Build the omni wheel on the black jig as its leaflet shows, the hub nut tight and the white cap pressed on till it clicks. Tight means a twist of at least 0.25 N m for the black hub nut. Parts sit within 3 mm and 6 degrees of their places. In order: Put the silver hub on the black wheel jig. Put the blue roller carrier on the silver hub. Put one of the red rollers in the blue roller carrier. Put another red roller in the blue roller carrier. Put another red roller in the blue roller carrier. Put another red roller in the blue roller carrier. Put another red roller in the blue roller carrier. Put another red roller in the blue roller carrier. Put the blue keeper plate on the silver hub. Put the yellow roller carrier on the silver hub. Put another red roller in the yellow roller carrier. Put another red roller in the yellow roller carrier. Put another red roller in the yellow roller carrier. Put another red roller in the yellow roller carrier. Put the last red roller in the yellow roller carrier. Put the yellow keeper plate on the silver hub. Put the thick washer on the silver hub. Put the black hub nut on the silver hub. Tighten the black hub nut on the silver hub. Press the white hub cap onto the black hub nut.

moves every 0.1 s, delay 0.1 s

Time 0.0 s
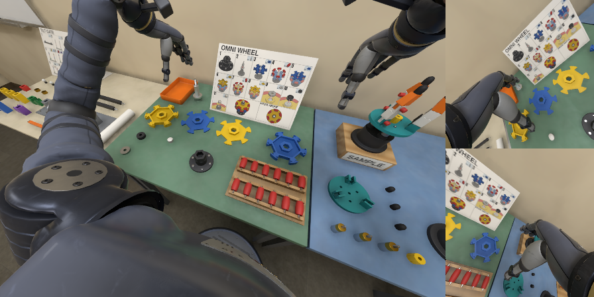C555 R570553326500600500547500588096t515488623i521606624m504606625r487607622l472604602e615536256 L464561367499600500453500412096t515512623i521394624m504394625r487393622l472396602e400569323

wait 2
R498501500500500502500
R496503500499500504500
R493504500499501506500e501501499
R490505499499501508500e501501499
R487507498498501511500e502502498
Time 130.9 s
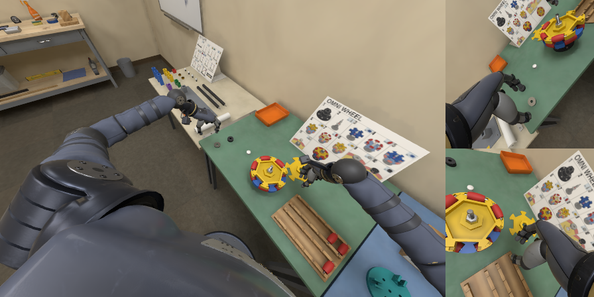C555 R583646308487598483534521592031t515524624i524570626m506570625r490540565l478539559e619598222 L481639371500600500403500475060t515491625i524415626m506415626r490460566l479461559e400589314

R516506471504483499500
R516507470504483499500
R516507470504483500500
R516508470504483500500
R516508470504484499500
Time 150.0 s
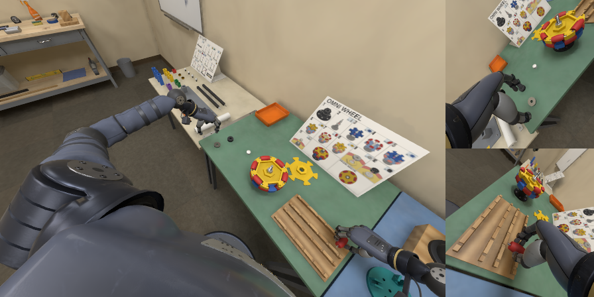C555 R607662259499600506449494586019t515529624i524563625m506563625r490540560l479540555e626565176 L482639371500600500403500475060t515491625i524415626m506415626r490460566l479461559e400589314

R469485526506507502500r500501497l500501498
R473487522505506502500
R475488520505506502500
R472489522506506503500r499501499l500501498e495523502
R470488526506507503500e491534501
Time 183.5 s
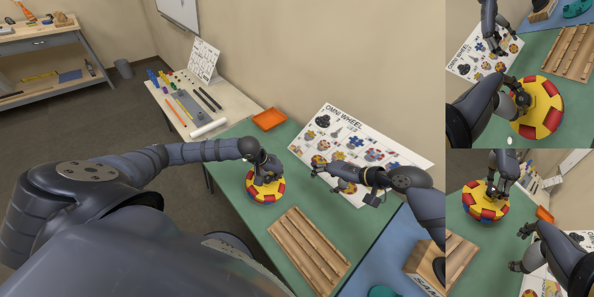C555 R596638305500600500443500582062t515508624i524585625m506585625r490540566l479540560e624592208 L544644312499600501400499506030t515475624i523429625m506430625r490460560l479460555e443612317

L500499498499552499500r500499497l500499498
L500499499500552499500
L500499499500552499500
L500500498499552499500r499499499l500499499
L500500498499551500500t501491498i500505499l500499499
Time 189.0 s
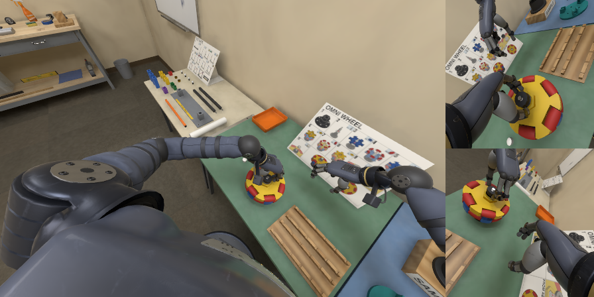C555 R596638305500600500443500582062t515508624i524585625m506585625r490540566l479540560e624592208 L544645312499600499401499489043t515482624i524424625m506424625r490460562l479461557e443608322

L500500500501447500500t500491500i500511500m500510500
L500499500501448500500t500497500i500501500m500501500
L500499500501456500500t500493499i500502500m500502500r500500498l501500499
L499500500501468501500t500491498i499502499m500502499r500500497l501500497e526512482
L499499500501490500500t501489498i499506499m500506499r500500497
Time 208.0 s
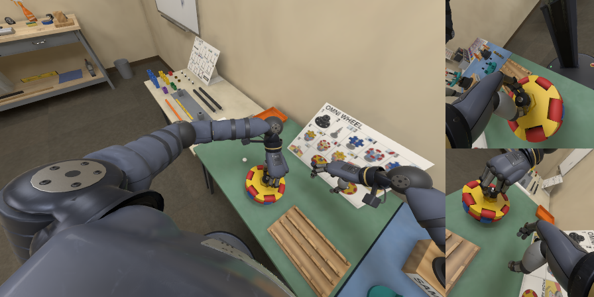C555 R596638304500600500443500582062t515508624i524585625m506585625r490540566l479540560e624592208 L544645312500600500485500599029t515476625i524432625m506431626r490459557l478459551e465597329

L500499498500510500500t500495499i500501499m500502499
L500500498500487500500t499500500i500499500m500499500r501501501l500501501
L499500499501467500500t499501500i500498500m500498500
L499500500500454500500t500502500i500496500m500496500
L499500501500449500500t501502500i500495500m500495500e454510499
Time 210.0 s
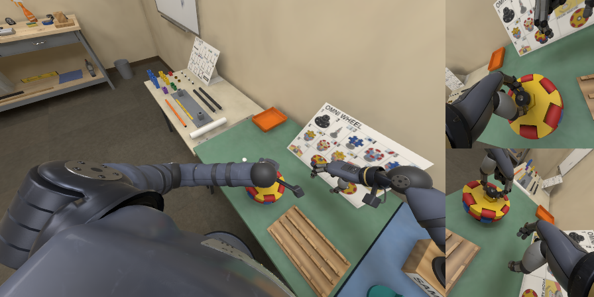C555 R596638305500600500443500582062t515508624i524585625m506585625r490540566l479540560e624592208 L544645312500600500440500420030t515474624i524428626m506429626r490460565l479461559e455623305

L500499500500550499500t500489498i499507499r500500497l501499497
L500499499500552499500t499489498r500500497
L501499498500551499500l500500498
L501499498499550499500r500500497l500500498
L500499499499550499500
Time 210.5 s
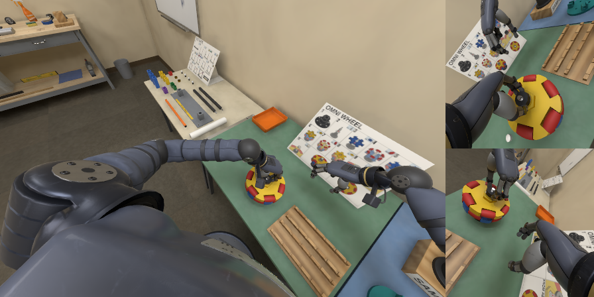C555 R596638305500600500443500582062t515508624i524585625m506585625r490540566l479540560e624592208 L544646312499600501400499501030t514474624i524429626m506430626r490460561l479460555e443609320

L500499499499549499500t502489497r500499497l500499498
L501499499499550499500
L500499498499551499500
L500499497500552499500r500499499l500499498
L500499497500552499500
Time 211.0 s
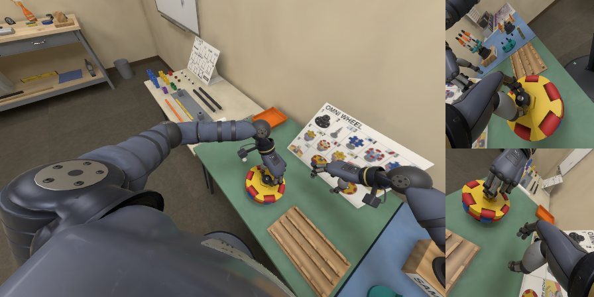C555 R596638304500600500443500582062t515508624i524585625m506585625r490540566l479540560e624592208 L544646312499600500443499582029t514475624i524430626m506430626r490459557l478459552e453598330

L500499498499547499500
L500499498499537500500t502488498i500505499r500499499
L500499498500519500500t501493499i500502499m500503499
L499499498501495500500t500499500i499500500m500499500r500501500
L498500499500475500500t499501500i500498500m500498500r500501501
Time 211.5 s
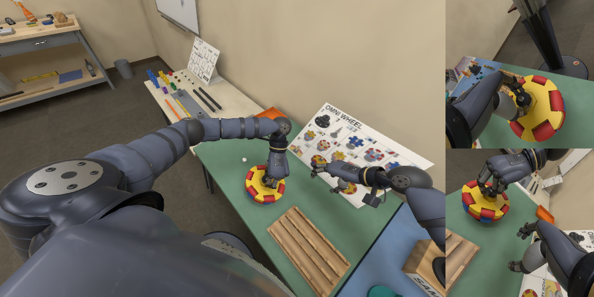C555 R596638305500600500443500582062t515508624i524585625m506585625r490540566l479540560e623592208 L544645312500600500501500600030t516476624i524430625m506431625r490458556l478458551e472593329

L498500500500459500500t499502499i500497500m500496500
L499500500500450501500t501502499i500495500m500495500e454510501
L499500500500447501500t502503500i500494500m500494500r500500502l500501501
L499500500500447500500t501504500i500496500r500500504l501502505
L500499500500449499500t500503501r500501503l500501504e465516487
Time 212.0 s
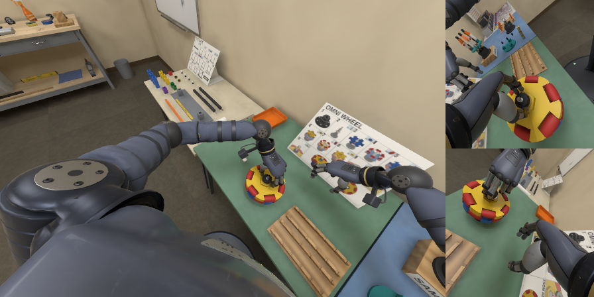C555 R596638305500600500443500582062t515508624i524585625m506585625r490540566l479540560e624592208 L544646312498600500428499569041t515481624i523424625m506425625r490459558l478459551e454598330

L500499500500450499500t500501500r499499504l501502504e474525480
L499500500500450499500r500500504l500501504
L500500501500449500500l501501504
L500499501501448500500r500500502
L500499500501447500500t500494500i500506500m500506500r500501502l500500502
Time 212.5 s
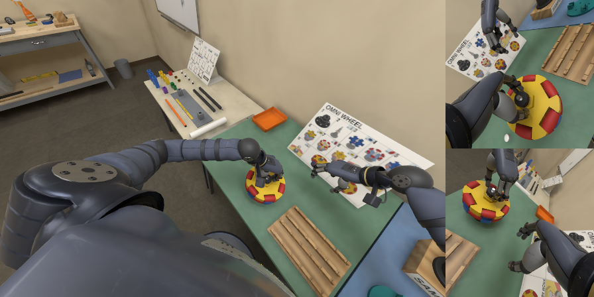C555 R596638305500600500443500582062t515508624i524585625m506585625r490540566l479540560e624591208 L544646312499600499402498482044t515482624i524423625m506423625r490459564l479461558e442609320

L500499500501447500500t500495500
L500499500501450500500t501495499i500502499m500503499l500499500
L500499501501460500500t501492498i499503499m500503498r500500497l501499498
L499499500501472500500t501491498i499504499m500504498
L499499500501486500500l501500497
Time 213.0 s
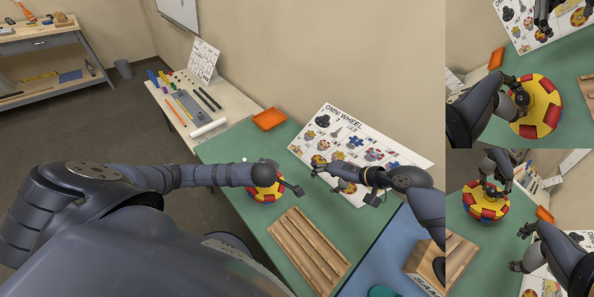C555 R596638305500600500443500582062t515508624i524585625m506585625r490540566l479540560e624591208 L544645312500600499449499414032t515475623i523428625m506428624r490460564l479460558e455623304

Lt501493499i500505499m500504499r500500497
Lt501493499l500500498
Lm500505499r500500497l500500498
Lt501492499i499505500r500500497l500500498
Ll500499498
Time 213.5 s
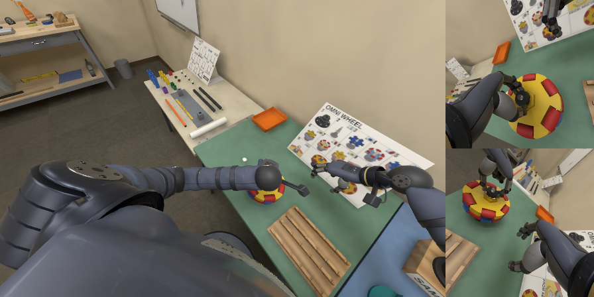C555 R596638305500600500443500582062t515508624i524585625m506585625r490540566l479540560e624591208 L544645312500600500456500410030t515475623i524429625m507429624r490460560l479460555e458624302

L500499501t501491498i499506499r500499498l500499498
hold
Lt502490498i499506499m499505499r500499498l500499498
hold
hold
L500499501500510500500r499498499
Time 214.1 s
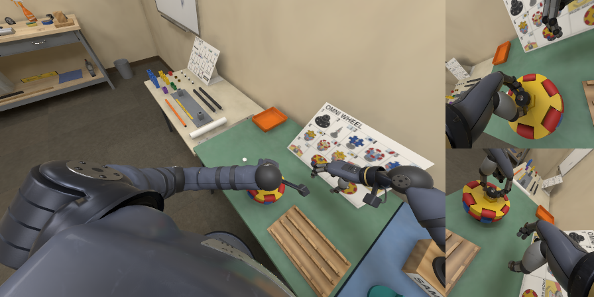C555 R596638305500600500443500582062t515508624i524585625m506585625r490540566l479540560e624591208 L544645312500600500456500410030t515475624i524429625m506430625r491459557l478459552e458624302

L500499501500523499500
L500499500500537499500
L500499500500547499500
L500499500500551499500e471470534
L501498499500552499500
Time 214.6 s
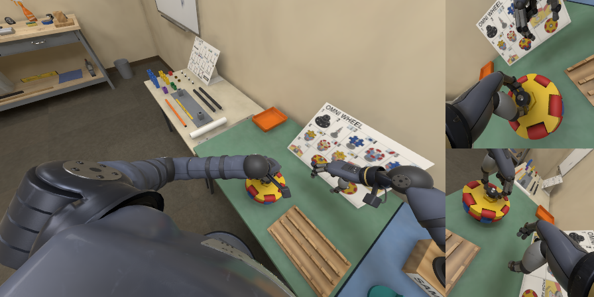C555 R596638305500600500443500582062t515508624i524585625m506585625r490540566l479540560e624591208 L545645312499600500417499444030t517475624i523429625m505431625r490457556l478458551e447618311

L501498499500551499500t499490498m501503500
L501498498499550499500
L500498498499549499500
L500499498499549499500
L501499498499550499500
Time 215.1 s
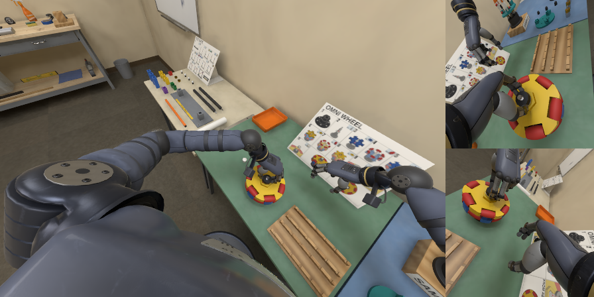C555 R596638304500600500443500582062t515508624i524585625m506585625r490540566l479540560e624592208 L544646312499600501407499536030t516475624i523429626m506431625r490457556l478458551e444602326

L500499498499552499500
L500500497499552499500t498490498
L499500497500552500500
L499500497500544500500t495490498
L500500498500532500500t496491498i500503499
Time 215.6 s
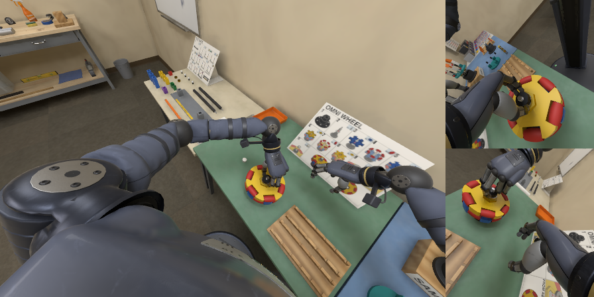C555 R596638304500600500443500582062t515508624i524585625m506585625r490540566l479540560e624592208 L544645312500600500477500597029t518475624i523431625m506431625r490457556l478458551e465595330

L501500499500510500500t497496499i501500500m500501499
L502500499500487500500t498501500i500498500m500499500
L501500499501468500500t498502500i500496501m500498500
L500500500501454500500t498503500i499495500m500497500
L499500500500449500500t498503500i500495500m500495500
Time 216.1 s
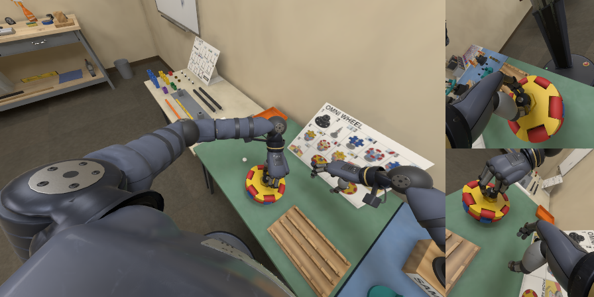C555 R596638305500600500443500582062t515508624i524585625m506585625r490540566l479540560e624592208 L544645312500600500479500598032t519478625i523430625m506430625r490457556l478458551e466595330

L499500501500448500500t498505500i500495500m500495500r500500503l500501501
L500500501500449500500t498504500r500501504l501502505
L500499500500450500500t498502500r500502507l500501504e470516487
L500500500500450500500l500501503e478525479
L499500500500450499500i501500500r500499503l500500502
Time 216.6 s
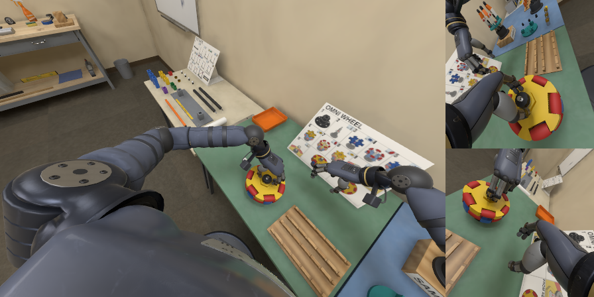C555 R596638305500600500443500582062t515508624i524585625m506585625r490540566l479540560e624592208 L544645312499600500408499539044t516483625i523424625m506424625r490459560l478460555e445602326

L499500501500449500500r500500502
L500500501501448500500r500500502l501500502
L500500500501448500500
L500500500501448501500r500500502l500500502
L500500500501454501500r500501501
